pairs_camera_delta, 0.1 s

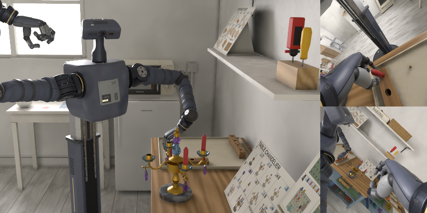R -427 -221 1331, 31 88 35, 90 -39 18, 13, tips 18 27 107, 18 67 108, 6 43 74, -10 40 66, -22 39 60. L 57 232 1961, -1 96 26, 99 -2 11, 20, tips 15 -23 124, 15 -71 125, 6 -44 74, -10 -40 66, -22 -39 59. Base. Camera 829, 1 -96 -26

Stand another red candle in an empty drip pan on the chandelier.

R: position x=+0 y=+0 z=+0 grip=-1 thumb thumb_x=+0 thumb_y=+0 thumb_z=+0 index index_x=+0 index_y=+0 index_z=+0 middle middle_x=+0 middle_y=+0 middle_z=+0 ring ring_x=+0 ring_y=+0 ring_z=+0 little little_x=+0 little_y=+0 little_z=+0 | L: position x=+0 y=+0 z=+0 rotation rx=+0.0 ry=+0.0 rz=-0.1 grip=-3 thumb thumb_x=+0 thumb_y=-3 thumb_z=+0 index index_x=-1 index_y=+4 index_z=+0 middle middle_x=+0 middle_y=+0 middle_z=+0 ring ring_x=+0 ring_y=+0 ring_z=+0 little little_x=+0 little_y=+0 little_z=-1 | base forward=+0 left=+0 turn_left=+0.0
